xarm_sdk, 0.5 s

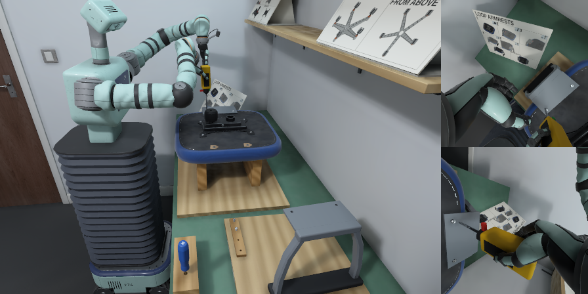R 440 165 433, 72 17 -67, -39 90 -19, 34, tips 25 15 106, 18 64 107, 3 61 107. L 440 270 452, 6 -68 -73, 7 -73 68, 52, tips 12 -7 104, 18 -72 105, 3 -71 105. Base. Camera 472 -1149 767, 3 88 -48, 100 -3 0
right.set_servo_cartesian([439.9, 165.2, 433.4, -164.0, 45.9, -144.7])
right.set_gripper_position(362)
right.move_thumb(25.4, 15.2, 105.6)
right.move_index(17.7, 63.7, 106.8)
right.move_middle(3.1, 60.5, 107.0)
left.set_servo_cartesian([439.7, 269.9, 452.1, 137.2, 0.0, 5.1])
left.set_gripper_position(546)
left.move_thumb(12.5, -7.1, 104.2)
left.move_index(18.0, -71.7, 105.2)
left.move_middle(3.0, -71.1, 105.0)
base.move(0.0, 0.0, 0.0)

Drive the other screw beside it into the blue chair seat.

right.set_servo_cartesian([435.6, 165.0, 433.2, -163.8, 45.3, -144.4])
right.set_gripper_position(201)
right.move_thumb(21.3, 36.2, 101.4)
right.move_index(17.5, 50.7, 104.6)
right.move_middle(3.4, 52.3, 104.6)
left.set_servo_cartesian([440.0, 269.5, 452.1, 137.3, 0.0, 5.1])
left.set_gripper_position(544)
left.move_thumb(12.4, -7.2, 104.3)
left.move_index(18.4, -72.1, 104.9)
base.move(0.0, 0.1, 0.0)
